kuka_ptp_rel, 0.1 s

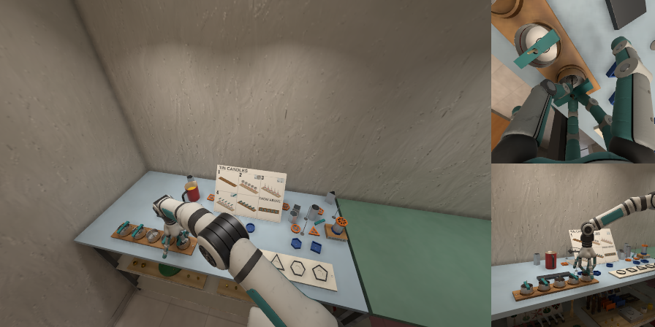R joints -61 65 54 -2 63 151, 404 612 911, 1 -5 -100, 2 -100 5, 12, tips 0 -14 146, 90 -29 145, 8 12 146, -8 11 146, -99 -32 141. Torso joints 748. Base. Camera 28 208 1709, 79 15 -59, 19 -98 0

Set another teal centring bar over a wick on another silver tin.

PTP_REL {A1 0.02, A2 0.32, A3 -0.19, A4 0.00, A5 -0.13, A6 -0.02}
GRIP(0.0)
